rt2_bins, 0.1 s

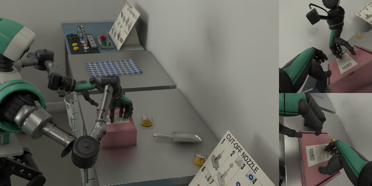R 483 -163 973, -11 -3 -99, 86 50 -11, 65, tips 15 9 125, 21 84 125, 4 94 127, -13 85 121, -28 87 109. L 449 -66 1018, 56 -18 -81, -75 29 -59, 39, tips 14 -20 124, 21 -73 126, 4 -74 125, -12 -74 122, -27 -76 109. Base. Camera -243 -1604 1851, 45 78 -43, 87 -49 4

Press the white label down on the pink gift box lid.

0 123 129 124 128 128 128 81 128 128 128 128 128 128 128 128 128 128 128 128 128 128 128 132 144 133 132 138 128 150 128 128 128 128 128 128 128 128 128 128 128 128 128 128 128 128 128 128
